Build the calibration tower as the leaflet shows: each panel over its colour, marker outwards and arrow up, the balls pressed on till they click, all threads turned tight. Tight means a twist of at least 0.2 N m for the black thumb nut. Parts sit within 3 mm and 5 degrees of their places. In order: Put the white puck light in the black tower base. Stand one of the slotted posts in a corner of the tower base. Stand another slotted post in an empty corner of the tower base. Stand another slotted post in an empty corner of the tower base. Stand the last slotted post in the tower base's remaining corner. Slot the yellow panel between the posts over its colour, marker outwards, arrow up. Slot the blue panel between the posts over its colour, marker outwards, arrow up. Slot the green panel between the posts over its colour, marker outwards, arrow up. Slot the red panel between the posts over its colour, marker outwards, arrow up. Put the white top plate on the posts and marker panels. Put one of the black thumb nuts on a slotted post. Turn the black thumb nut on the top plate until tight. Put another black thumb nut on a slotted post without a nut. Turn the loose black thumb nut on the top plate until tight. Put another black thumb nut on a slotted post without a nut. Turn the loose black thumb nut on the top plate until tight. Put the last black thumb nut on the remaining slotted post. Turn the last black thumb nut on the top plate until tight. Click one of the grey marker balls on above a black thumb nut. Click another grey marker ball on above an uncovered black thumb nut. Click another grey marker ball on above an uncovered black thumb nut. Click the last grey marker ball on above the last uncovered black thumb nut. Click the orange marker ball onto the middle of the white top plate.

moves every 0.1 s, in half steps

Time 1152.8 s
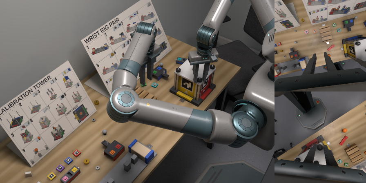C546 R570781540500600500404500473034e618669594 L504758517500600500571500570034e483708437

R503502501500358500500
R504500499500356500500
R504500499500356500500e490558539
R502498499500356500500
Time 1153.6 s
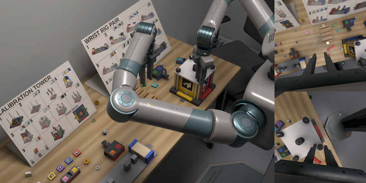C546 R570782541500600500538500407034e615688607 L504758517500600500571500570034e483708437

R502500499500356500500
R502498499501356502500
R502498499501356502500e490546519
R503500501500356500500
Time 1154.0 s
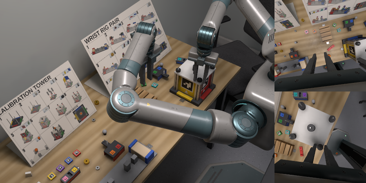C546 R570782540500600500594500467034e613696611 L504758517500600500571500570034e483708437

R503500501500356500500
R502500499500356500500e491544514
R502498499501354502500
R502498499501354502500
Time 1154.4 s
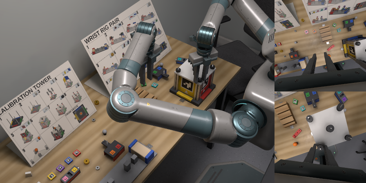C546 R570782541500600500587500549034e612703613 L504758517500600500571500570034e483708437

R504498499500356500500e491542510
R502500499500356500500
R502500499500356500500
R502500499500356500500e490542506
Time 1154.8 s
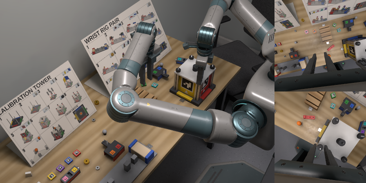C546 R570782541500600500532500595034e610710615 L504758517500600500571500570034e483708437

R502498499501356502500
R502498499501370502479
R504500499500448500500e500512504
R502498499500538500500
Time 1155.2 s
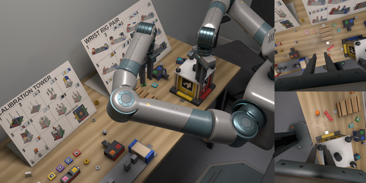C546 R570782541500600500454500589025e609716616 L504758517500600500571500570034e483708437

R502498499500606500500
R502498499500634500500
R502498499500644500500e509466494
R502498499500644500500
